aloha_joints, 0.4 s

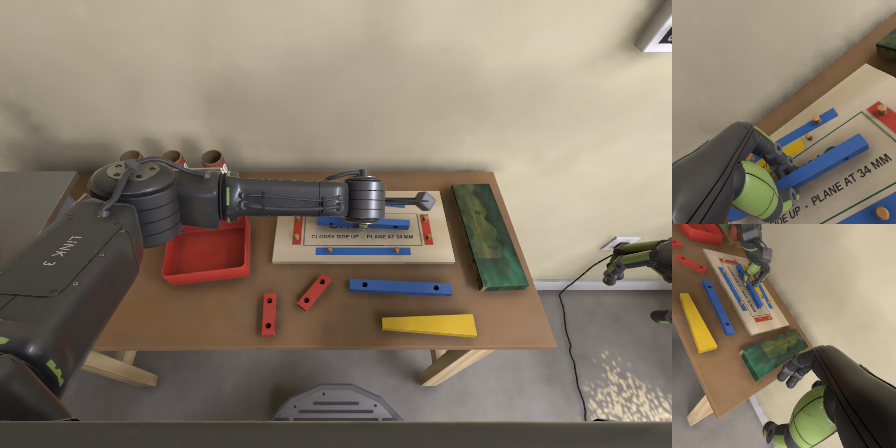R joints 86 122 -96 129 104 -48 -31, 265 -420 966, 1 -1 -100, 86 50 0, 50, tips 15 14 124, 24 79 125, 6 79 125, -10 40 66, -22 39 60. L joints 69 7 -99 85 32 -75 91, 500 -59 816, 0 0 -100, -100 1 0, 10, tips 15 -27 124, 24 -51 126, 7 -52 125, -10 -43 56, -22 -42 51. Torso joints 440. Base. Head 0 56. Camera 92 -3 1397, 56 0 -83, 0 -100 0
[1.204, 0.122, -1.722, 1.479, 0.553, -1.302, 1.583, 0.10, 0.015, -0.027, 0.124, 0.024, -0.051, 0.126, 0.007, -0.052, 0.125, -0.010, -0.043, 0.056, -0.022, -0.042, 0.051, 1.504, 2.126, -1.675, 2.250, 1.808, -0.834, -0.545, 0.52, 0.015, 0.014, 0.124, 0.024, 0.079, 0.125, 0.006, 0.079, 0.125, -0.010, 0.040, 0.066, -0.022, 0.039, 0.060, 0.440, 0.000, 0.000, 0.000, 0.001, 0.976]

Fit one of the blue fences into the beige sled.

[1.196, 0.121, -1.724, 1.472, 0.546, -1.296, 1.584, 0.00, 0.016, -0.039, 0.122, 0.023, -0.046, 0.124, 0.006, -0.045, 0.122, -0.010, -0.042, 0.057, -0.022, -0.042, 0.051, 1.504, 2.126, -1.675, 2.250, 1.809, -0.834, -0.545, 0.52, 0.015, 0.014, 0.124, 0.024, 0.079, 0.125, 0.006, 0.079, 0.125, -0.010, 0.040, 0.066, -0.021, 0.039, 0.060, 0.440, 0.000, 0.000, 0.000, 0.002, 0.976]
